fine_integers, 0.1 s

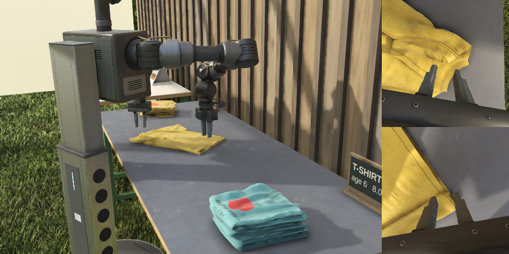R 377 -264 80, -1 -1 -100, -20 -98 2, 30. L 290 100 81, -1 1 -100, -53 85 2, 30. Base. Camera -1005 -1460 673, 70 65 -29, 68 -74 -3
37721,-26391,7986,31109,-3103,-173,2964,29032,9978,8066,8620,-30141,-268,3042,0,0,0

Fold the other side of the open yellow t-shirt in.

38907,-25395,9525,31111,-4549,-95,2964,30632,8657,9605,10087,-29770,-5,3042,0,0,1
